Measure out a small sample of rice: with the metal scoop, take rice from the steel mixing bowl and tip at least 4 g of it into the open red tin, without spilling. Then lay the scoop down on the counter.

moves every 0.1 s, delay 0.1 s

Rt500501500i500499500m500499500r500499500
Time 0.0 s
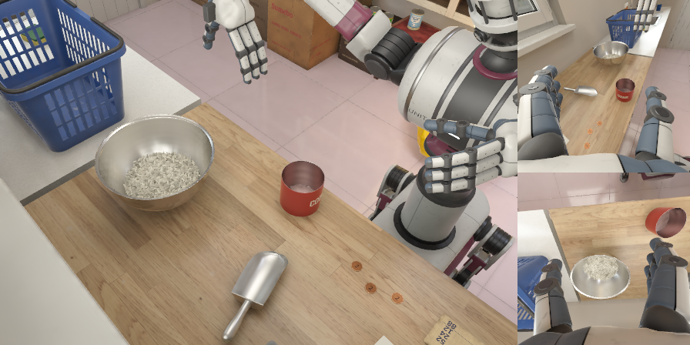C549 R487627445500600500570500429126t500425645i523574647m500574647r477574647e516603511 L572620372407529523529519594126t500576645i523426647m500426647r477426647e693616316

R500501496501497500500t500509500i500491500m500491500r500491500
R501503491502492500500t500512500i500488500m500488500r500488500
R502506484503487499500t500511499i500489499m500489499r500489499
R502507479504483499500t500508499i500490499m500490499r500490499
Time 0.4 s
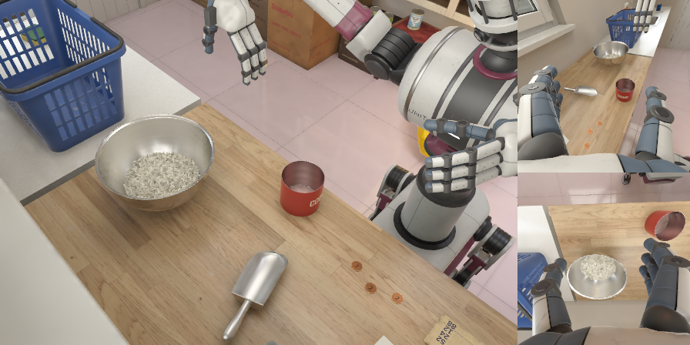C549 R488628442500600503577501437109t500435645i523562647m500562647r477562647e515601508 L572620372407529523529519594126t500576645i523426647m500426647r477426647e693616316

R502507477505481499500t500507500i500489500m500489500r500489500
R503506476505481499500t500506500i500488500m500488500r500488500
R504506476504481499500t500507500i500488500m500488500r500488500
R503506477504480500500t500507500i500488500m500488500r500488500
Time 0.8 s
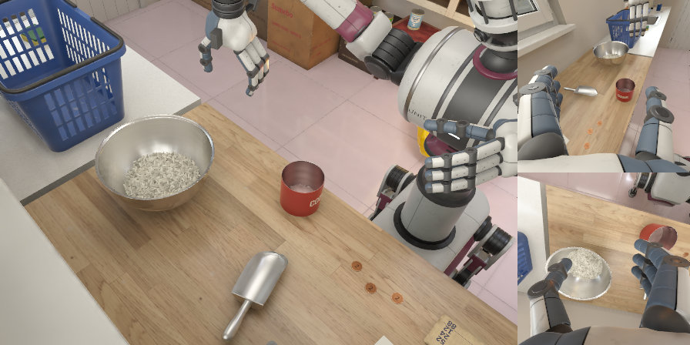C549 R489631432500600510592504460088t500443645i523548647m500548647r477548647e514598497 L573620372407529523529519594126t500576645i523426647m500426647r477426647e693616316

R503506477505480500500t500508499i500488500m500488500r500488500
R503506476505480499500t500509499i500488500m500488500r500488500
R503506476504481499500t500510500i500488500m500488500r500488500
R503506477504481499500t500511500i500495500m500495500r500495500
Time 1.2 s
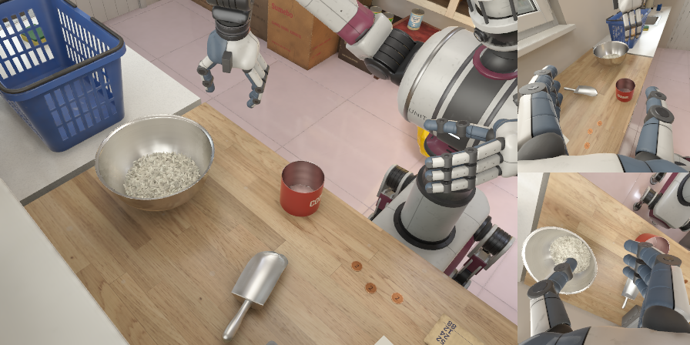C549 R490633422498599517599504489065t500452645i523534647m500534647r477534647e513596486 L572620372407529523529519594126t500576645i523426647m500426647r477426647e693616316

R503506477505480500500t500511500i500495500m500495500r500495500
R503506476505480500500t500511500i500497500m500497500r500497500
R503506476504481499500t500512500
R503506477504481499500t500504500i500497500m500497500r500497500e504496475
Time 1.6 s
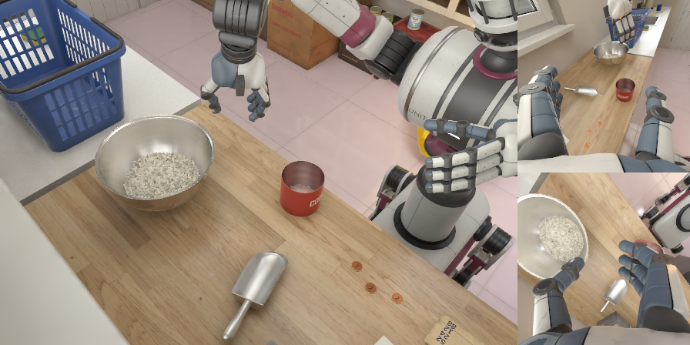C549 R491636412493597522598503517049t500464645i523530647m500530647r477530647e514595475 L573620372407529523529519594126t500576645i523426647m500426647r477426647e693616316

R503506477505480499500t500512497i500492498m500492498r500492498e507494474
R503506477505480500500t500502500i500499500m500499500r500499500
R503506476504480500500t500511498i500496499m500496499r500496499
R503506477504480499500t500499501i500504501m500504501r500504501e508496475
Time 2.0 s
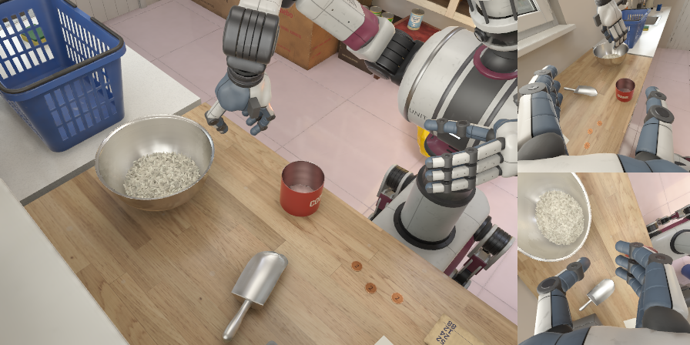C549 R492638403487596526589500545038t500471644i523526646m500526646r477526646e516594465 L572620372407529523529519594126t500576645i523426647m500426647r477426647e693616316

R503507477505481499500e510496476
R504507477505481500500e508499477
R504508477504481499500
R503508477504480499500
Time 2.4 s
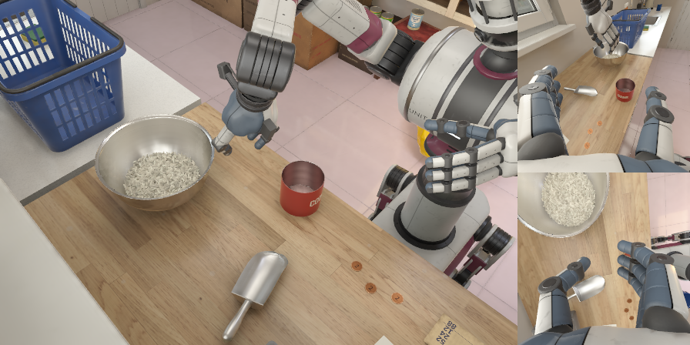C549 R494641393481594528573494568041t500470645i523529647m500529647r477529647e519594454 L573620372407529523529519594126t500576645i523426647m500426647r477426647e693616316

R503508477505480499500e511499479
R504508477505480500500e512498478
R503508477504481500500e509501480
R503510477504481499500
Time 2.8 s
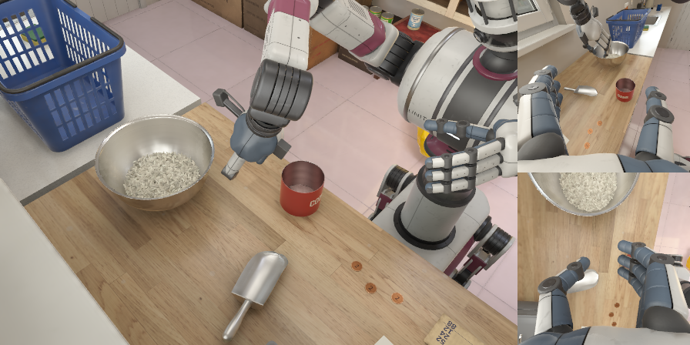C549 R495645383473592529551488585042t500470645i523529647m500529647r477529647e523594445 L573620372407529523529519594126t500576645i523426647m500426647r477426647e693616316

R503510477504480499500
R503511477505480499500
R503510477505480500500
R503511477504480500500
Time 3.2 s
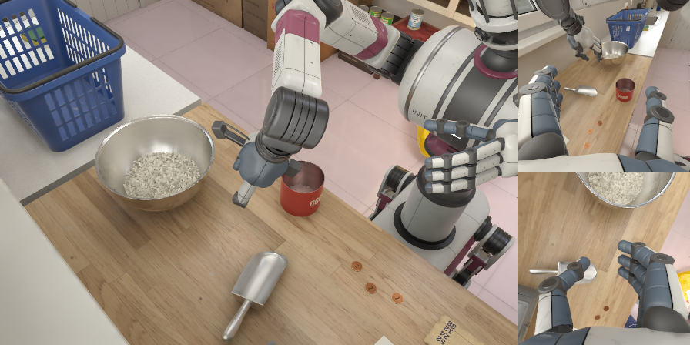C549 R496649374467591527524481595042t500470645i523529647m500529647r477529647e525597437 L572620372407529523529519594126t500576645i523426647m500426647r477426647e693616316

R503511477504481499500
R504513477505481499500
R503513477505480500500
R503514478504480500500
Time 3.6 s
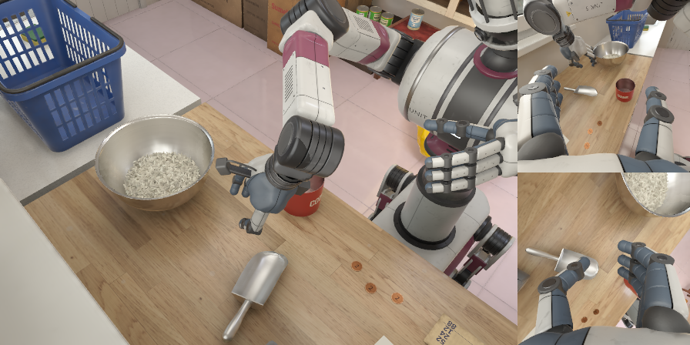C549 R497654364461589523497474596042t500470645i523529647m500529647r477529647e528601430 L572620372407529523529519594126t500576645i523426647m500426647r477426647e693616316

R503513478504480499500
R503515477504480499500
R503515477505480499500
R503515478505481499500
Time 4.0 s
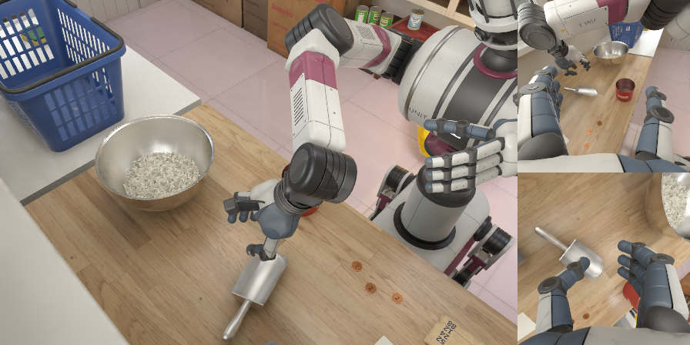C549 R498660354456588517469468589042t500470645i523529647m500529647r477529647e530606424 L572620372407529523529519594126t500576645i523426647m500426647r477426647e693616316

R503515478504481499500
R503517477504480500500
R503517477504480500500
R503517477505480499500
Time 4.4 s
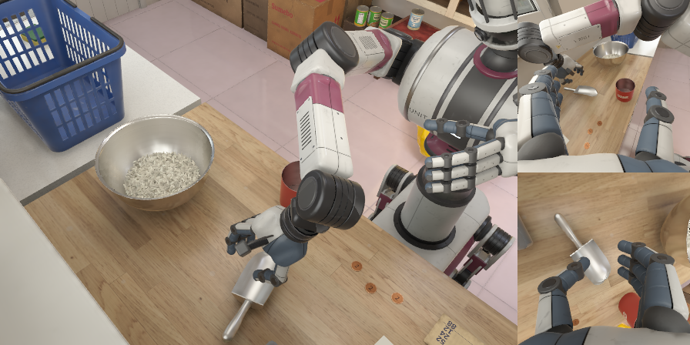C549 R499667345453588510445462575042t500470645i523529647m500529647r477529647e532612418 L572620372407529523529519594126t500576645i523426647m500426647r477426647e693616316

R503517478505480499500
R503517478504480499500
R502516479504482500500
R502514482503485500500
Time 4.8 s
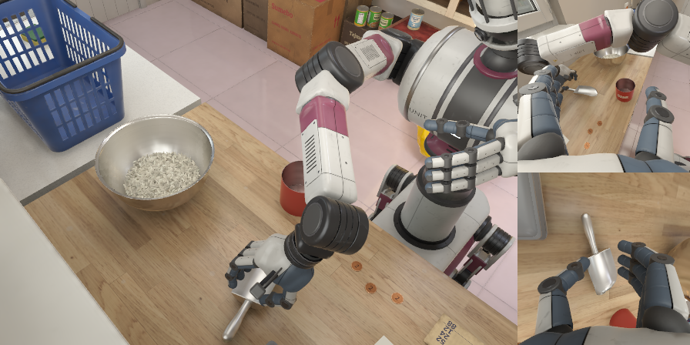C549 R500674335453588503426459553042t500470645i523529647m500529647r477529647e535618412 L572620372407529523529519594126t500576645i523426647m500426647r477426647e693616316

R502511487502488500500
R501507491501492500500
R500503495501496500500
hold
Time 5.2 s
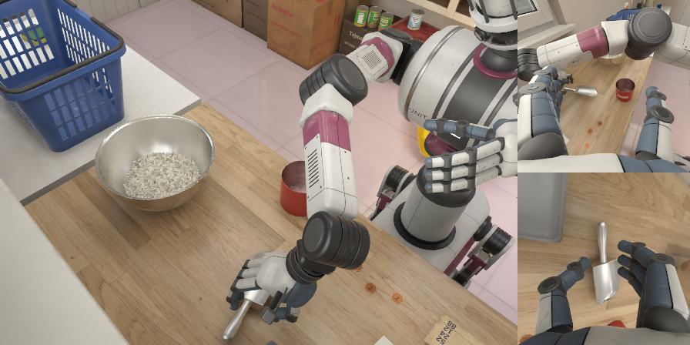C549 R501677331453588500420457543042t500470645i523529647m500529647r477529647e537622410 L572620372407529523529519594126t500576645i523426647m500426647r477426647e693616316

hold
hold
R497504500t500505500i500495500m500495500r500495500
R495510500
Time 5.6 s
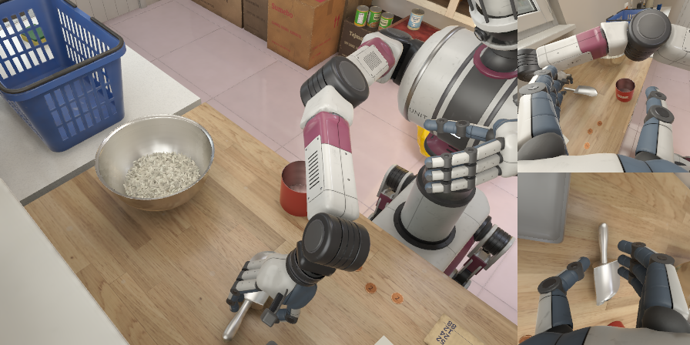C549 R501678331453588500420457542040t500470645i523528647m500528647r477528647e537622410 L573620372407529523529519594126t500576645i523426647m500426647r477426647e693616316

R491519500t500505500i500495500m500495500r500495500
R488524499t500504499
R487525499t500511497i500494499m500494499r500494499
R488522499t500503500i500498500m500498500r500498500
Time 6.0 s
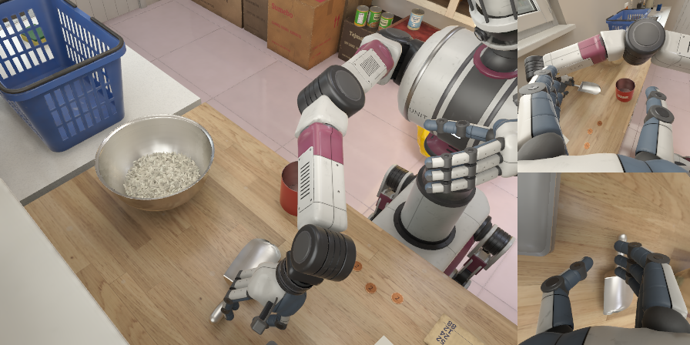C549 R496687331453588500420458543029t500477644i523523647m500523647r477523647e536628409 L572620372407529523529519594126t500576645i523426647m500426647r477426647e693616316

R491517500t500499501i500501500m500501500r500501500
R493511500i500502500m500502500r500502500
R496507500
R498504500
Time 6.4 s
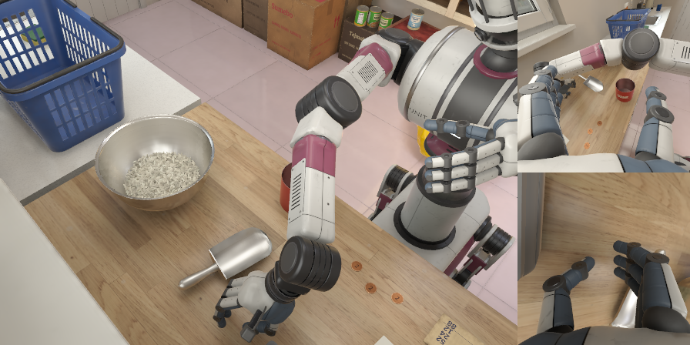C549 R493692331453588500420458543029t500477645i523523646m500523646r477523646e535632408 L572620372407529523529519594126t500576645i523426647m500426647r477426647e693616316

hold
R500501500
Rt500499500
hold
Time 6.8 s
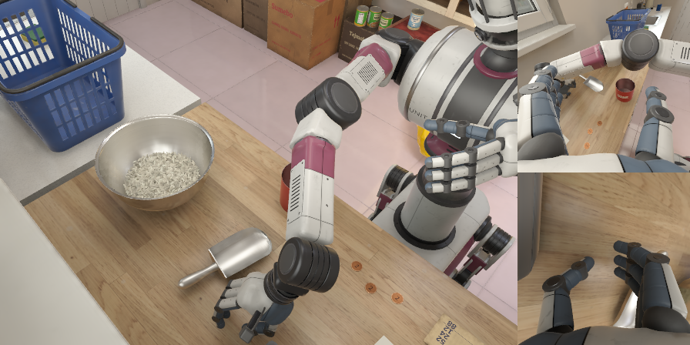C549 R493693331453588500420458543029t500476645i523523646m500523646r477523646e535632408 L573620372407529523529519594126t500576645i523426647m500426647r477426647e693616316

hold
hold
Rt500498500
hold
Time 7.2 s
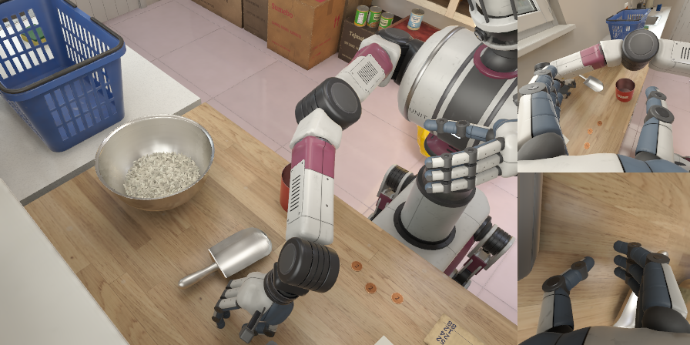C549 R493693331453588500420458543029t500476645i523523646m500523646r477523646e535632408 L573620372407529523529519594126t500576645i523426647m500426647r477426647e693616316

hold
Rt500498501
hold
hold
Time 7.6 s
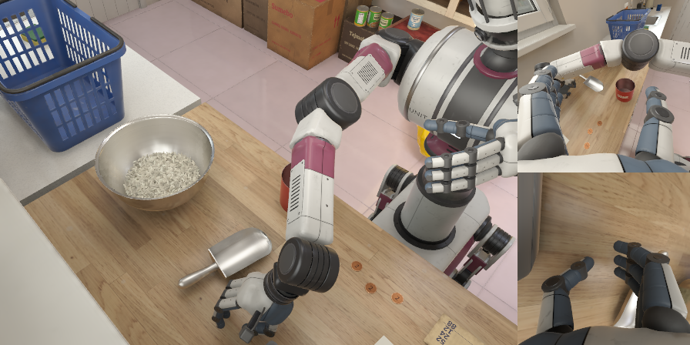C549 R493693331453588500420458543029t500476645i523523646m500523646r477523646e535632408 L573620372407529523529519594126t500576645i523426647m500426647r477426647e693616316

Rt500498501
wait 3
R500494502500502500500t500495500i500502500m500502500r500502500
R500487504500505500500
R498479509500510500500t500497500
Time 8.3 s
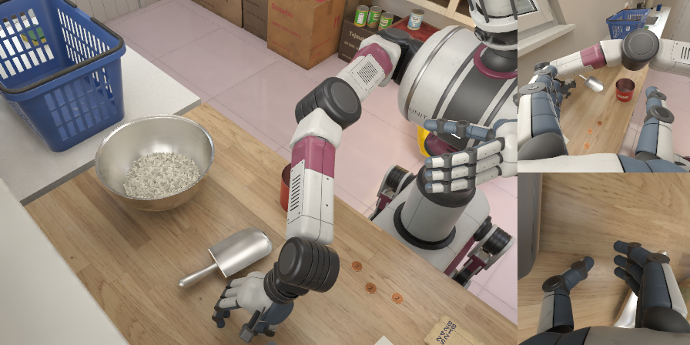C549 R493691331453588501421458544032t500474645i523524646m500524646r477524646e535631409 L572620372407529523529519594126t500576645i523426647m500426647r477426647e693616316

R494476515500514500500t500500499
R486481522500516500500t500501500
R478489526500518500500
R473496529500519500500
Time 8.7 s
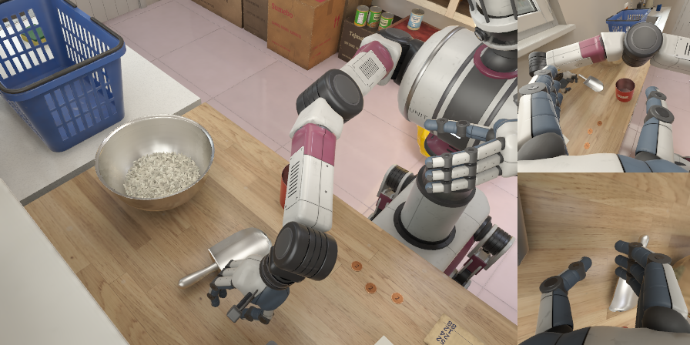C549 R489683338454588509431458559035t500473645i523525646m500525646r477525646e534628410 L573620372407529523529519594126t500576645i523426647m500426647r477426647e693616316

R473499529501519500500
R475505526501515500500
R479511520500511500500
R483517513
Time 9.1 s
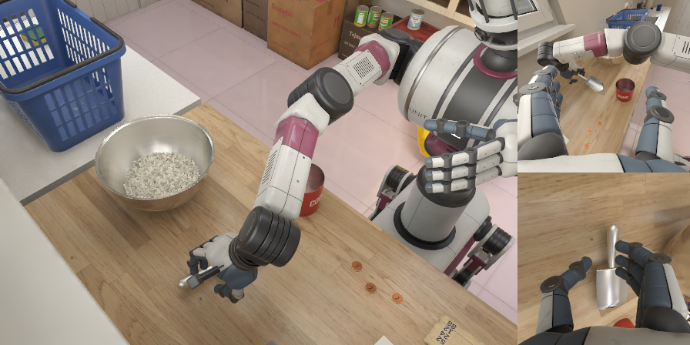C549 R478684350458588520447458574034t500473645i523525646m500525646r477525646e530630413 L573620372407529523529519594126t500576645i523426647m500426647r477426647e693616316

R488520508500502500500
R493518504
R495513503
R496509502
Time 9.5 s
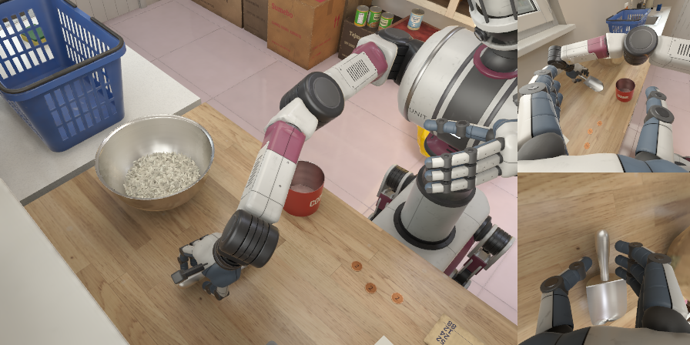C549 R474691353459588522450458576034t500473645i523525646m500525646r477525646e527634414 L572620372407529523529519594126t500576645i523426647m500426647r477426647e693616316

R498505501
R499502500
hold
hold
Rt500505500i500496500m500496500r500496500
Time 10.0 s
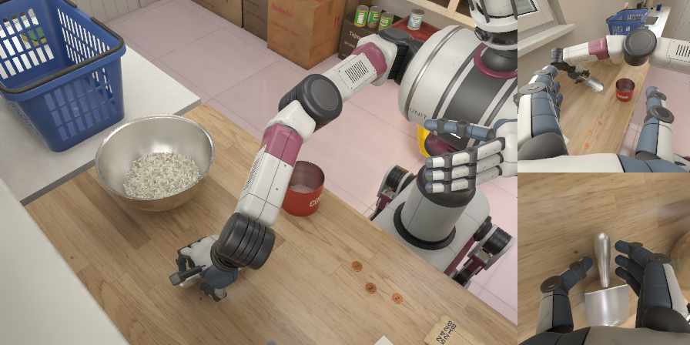C549 R473692353459589522450458576033t500474645i523525646m500525646r477525646e527634414 L573620372407529523529519594126t500576645i523426647m500426647r477426647e693616316

hold
Ri500496500m500496500r500496500
Rt500504500i500496500m500496500r500496500
Rt500504500i500496500m500496500r500496500
Rt500504500i500496500m500496500r500496500
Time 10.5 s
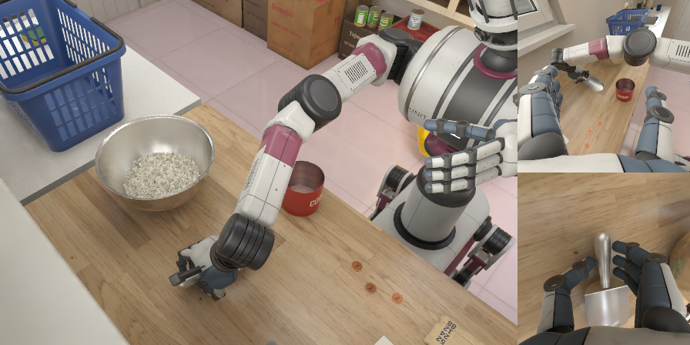C549 R473693353459589522450458576023t500479645i523520646m500520646r477520646e527634414 L573620372407529523529519594126t500576645i523426647m500426647r477426647e693616316

Rt500504500i500496500m500496500r500496500
Rt500499500i500499500m500496500r500496500
Rt500499500i500501500m500496500r500496500
Ri500501500m500495500r500496500
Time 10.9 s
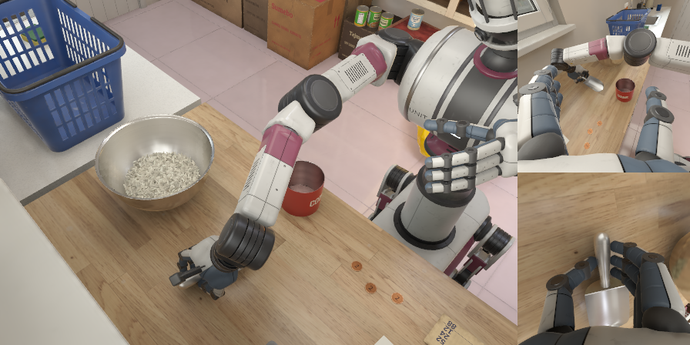C549 R473693353459588522450458576017t500481645i523518647m500516647r477515646e527634414 L573620372407529523529519594126t500576645i523426647m500426647r477426647e693616316

Rm500501500r500496500
Rr500495500
Rr500495500
Rt500505498i500497499m500496499r500498499
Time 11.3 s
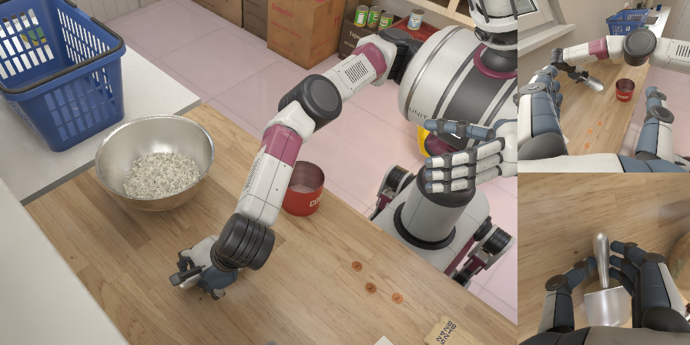C549 R473693353459588522450458576018t500480645i523519647m500516647r477512647e527634414 L572620372407529523529519594126t500576645i523426647m500426647r477426647e693616316

Rt500516494i500492497m500490497r500494497
Rt500525488i500487495m500485495r500489494
R500498500t500526487i500486495m500486494r500487494
R500495500t500524488i500486495m500485494r500487494
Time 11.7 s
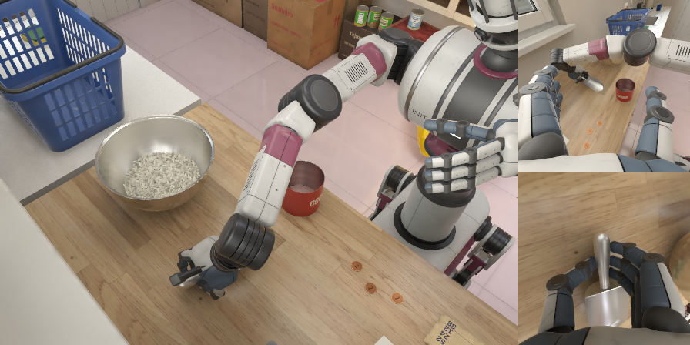C549 R473693353459588522450458576011t500484643i523516646m500513646r477510646e527634414 L572620372407529523529519594126t500576645i523426647m500426647r477426647e693616316

R499488501500499501500
R497480503499497502500
R494469507497495503500
R491460510495493504500
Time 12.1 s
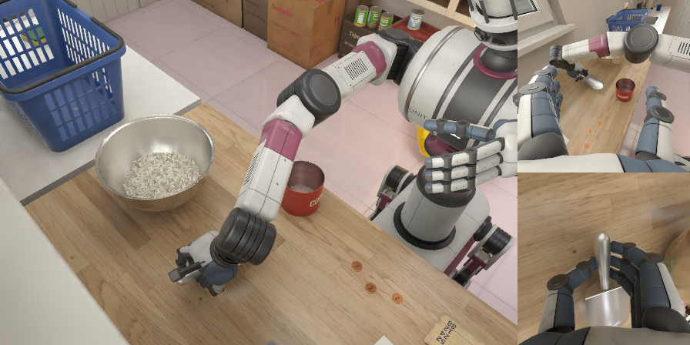C549 R472687354456588519449458575011t500485643i523516646m500513646r477509645e524627419 L572620372407529523529519594126t500576645i523426647m500426647r477426647e693616316

R488454512493490505500
R487452514492488505500
R485451515491488505500
R485451515491488505500
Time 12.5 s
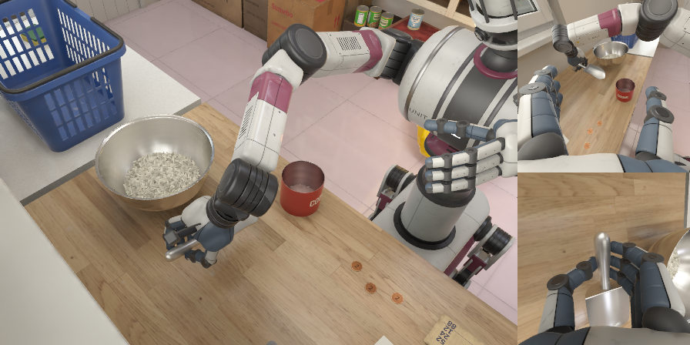C549 R467667359448585503441461571011t500485643i523516646m500513646r477509645e516611436 L572620372407529523529519594126t500576645i523426647m500426647r477426647e693616316

R485452514491487505500
R485454515491487505500e492478543
R484460516490487504500
R483467516490486504500
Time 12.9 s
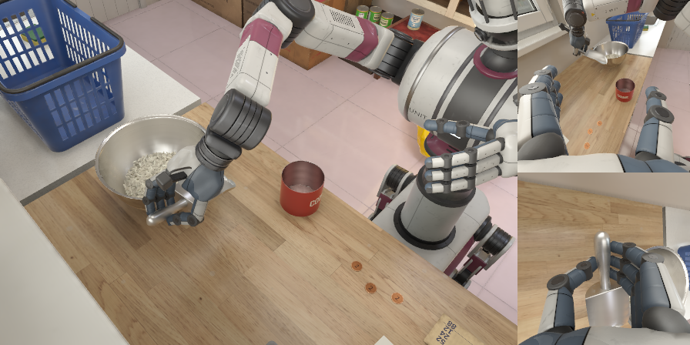C549 R460648365443580482431465564010t500485643i523516646m500513646r477509645e512603455 L572620372407529523529519594126t500576645i523426647m500426647r477426647e693617316

R482474516489486504500
R482480516489486503500
R482484516489485502500t500522489i500486495
R482486516489485502500
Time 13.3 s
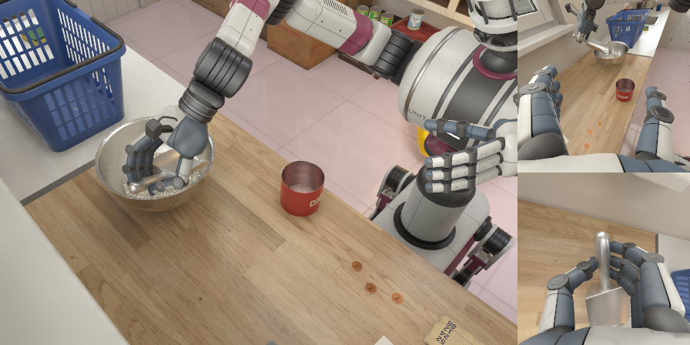C549 R453637371445572458421471553010t500485643i523516646m500513646r477509645e507605473 L573620372407529523529519594126t500576645i523426647m500426647r477426647e693616316

R482487516488485502500
R482487516488485501500
R483488515489486501500
R485489513491488500500
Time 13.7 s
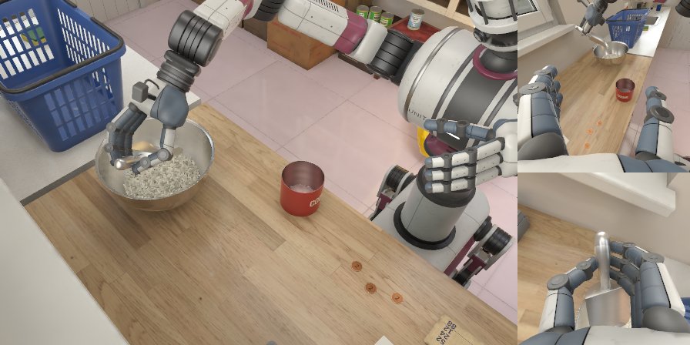C549 R446631377455562435411477539010t500485643i523516646m500513646r477508645e504613486 L572620372407529523529519594126t500576645i523426647m500426647r477426647e693616316

R489492510493491500500
R492494506495494500500
R496497503497497500500
Rt500515493i500491498m500491497r500493498
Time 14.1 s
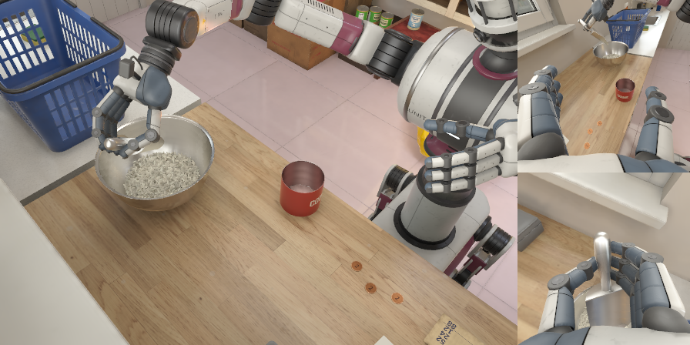C549 R441628380463555425407480531000t500496639i523507642m500507644r477500641e502618490 L572620372407529523529519594126t500576645i523426647m500426647r477426647e693616316

Rt500513494m500488496
Rt500492506i500505505m500499502r500507506
Rt500493506i500505505
R500500500t500495505i500503504m500497501
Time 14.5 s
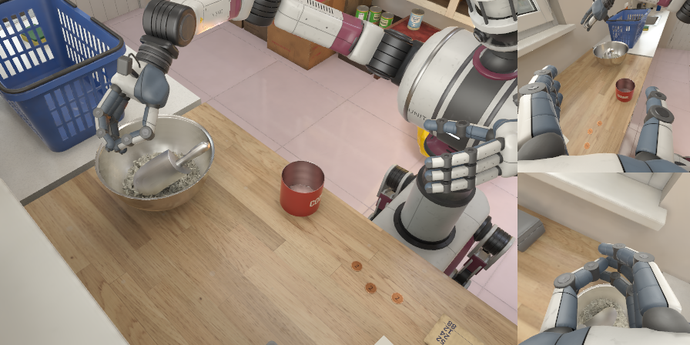C549 R441628380463555425407480531000t500495641i523504644m500509646r477500644e502618490 L572620372407529523529519594126t500576645i523426647m500426647r477426647e693616316

Rt500500503i500498502m500495500
Rt500501500i500499500m500498499
Rt500510495i500494497m500493497r500494498
Rt500518490i500490495m500489495r500491496
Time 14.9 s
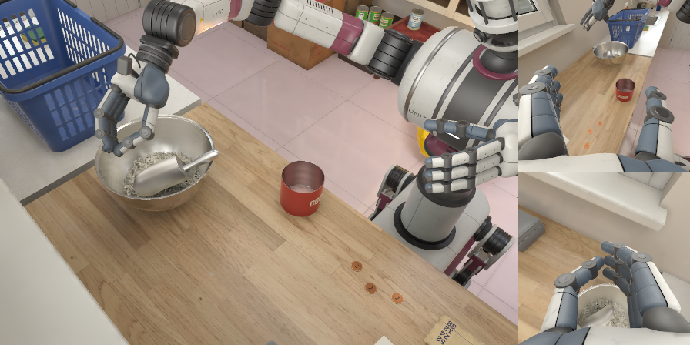C549 R441628380463555425407480531000t500492645i523505647m500507647r477504646e502618490 L572620372407529523529519594126t500576645i523426647m500426647r477426647e693616316

Rt500510495i500495498m500492497r500495498
Rt500502500i500501501m500495499r500502501
Rt500498501i500505503m500496499r500505503
Rt500498500r500504502
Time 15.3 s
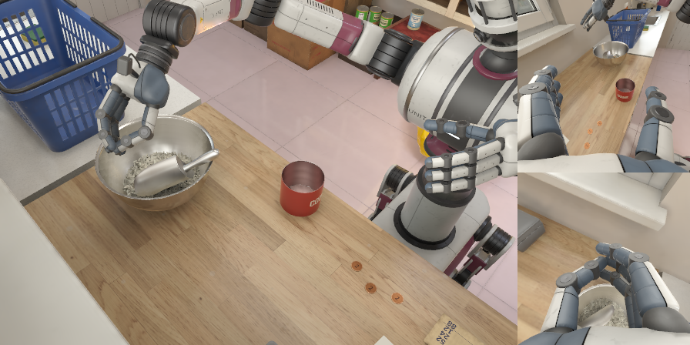C549 R441628380463555425407480531000t500495644i523500644m500509648r477499645e502618490 L572620372407529523529519594126t500576645i523426647m500426647r477426647e693616316

hold
R500500500499502497500r500502500
R500500500494508489500t500495500i500507500m500503499r500507500
R500500500489516479500t500487501i500515501m500511500r500515501
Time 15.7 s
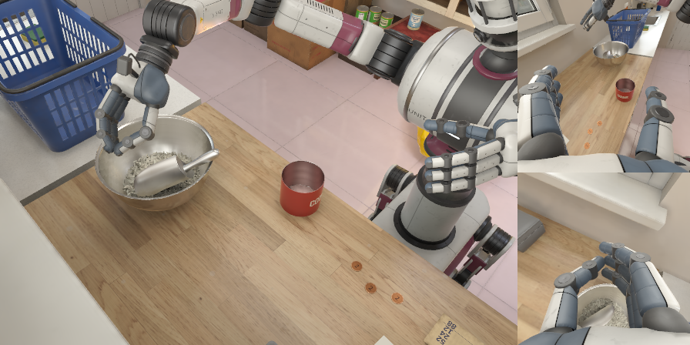C549 R441628380463555425407484533000t500493644i523503646m500508647r477503646e502617490 L572620372407529523529519594126t500576645i523426647m500426647r477426647e693616316

R500500500484524468500t500483501i500516500m500514499r500516500
R500500500481528460500t500487501i500514501m500512500r500515501
R500500500480530457500i500508500r500509500
R500500500480531457500
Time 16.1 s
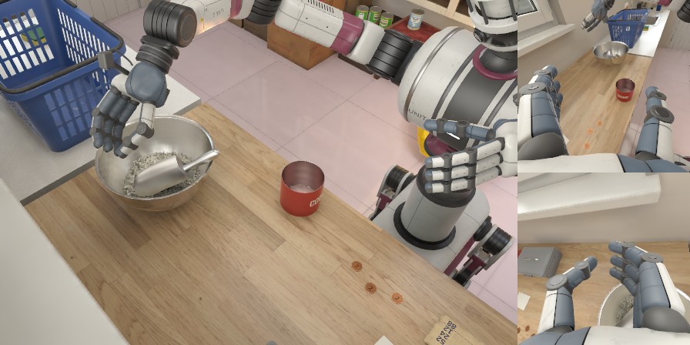C549 R441628380464555424429536560025t500478645i523520647m500520647r477519647e503616490 L573620372407529523529519594126t500576645i523426647m500426647r477426647e693616316

R500500500479532457500i500502500
R500500500479532457500
R500500500479531457500
R500500500479531457500
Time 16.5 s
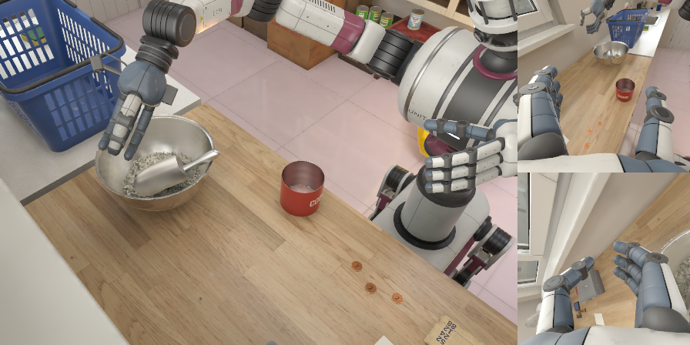C549 R441628380463555425496580560028t500476645i523522647m500522647r477522646e504614490 L572620372407529523529519594126t500576645i523426647m500426647r477426647e693616316

R500500500480531457500
R501499500480531457500
R500500500479531457500
R500500500479532457500
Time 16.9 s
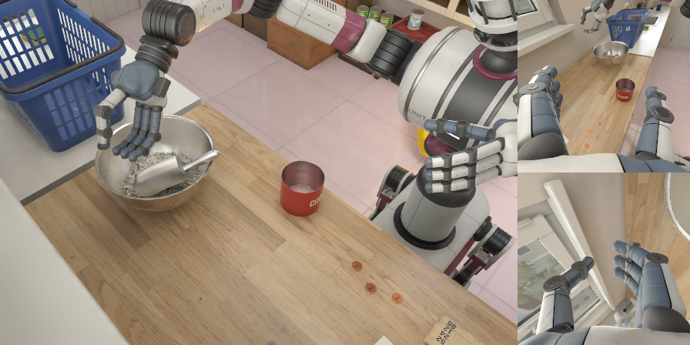C549 R441628380464555425566573521028t500476645i523522647m500522647r477522646e505612490 L573620372407529523529519594126t500576645i523426647m500426647r477426647e693616316

R500500500479531457500
R500500500480531457500
R500500500480531457500e506488498
R500500500479531457500
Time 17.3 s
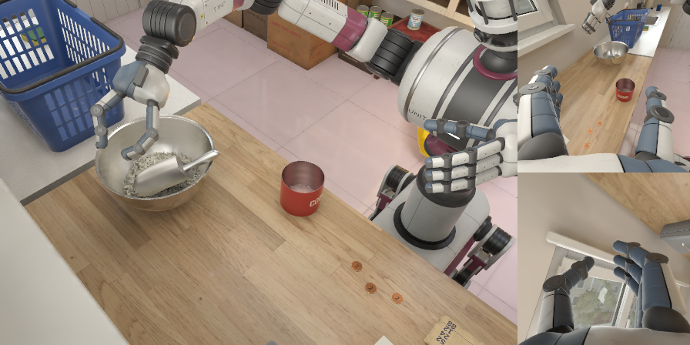C549 R441628380464555425593519469028t500476645i523522647m500522647r477522646e506608489 L572620372407529523529519594126t500576645i523426647m500426647r477426647e693617316

R500500500479531457500
R500500500480531458500
R500500500482529461500
R502501504485523467500
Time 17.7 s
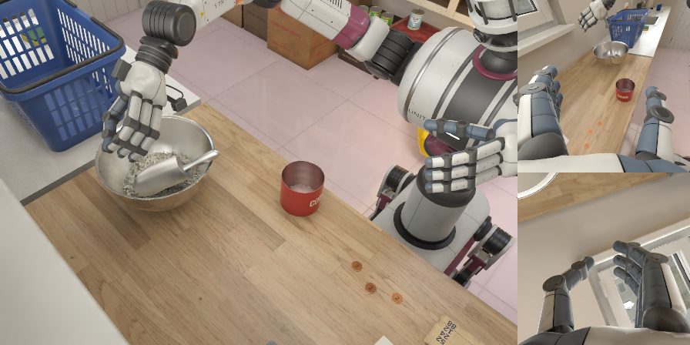C549 R441628380463555425562454436028t500476645i523522647m500522647r477522646e509604489 L572620372407529523529519594126t500576645i523426647m500426647r477426647e693617316

R505504518492512475500
R508508532498502482500
R511510540501497483500e496519530
R513512541502495482500e495523528
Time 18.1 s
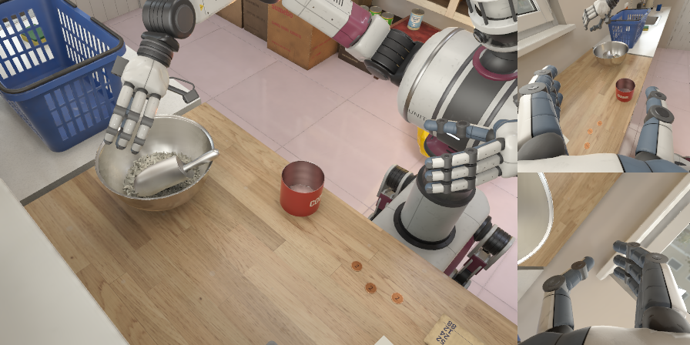C549 R444630389471559424532431435028t500476645i523522647m500522647r477522646e508607497 L572620372407529523529519594126t500576645i523426647m500426647r477426647e693617316

R514514539502495482500e496523525
R513516536502495482500e496523520
R513517532502495481500
R513517528502495481500
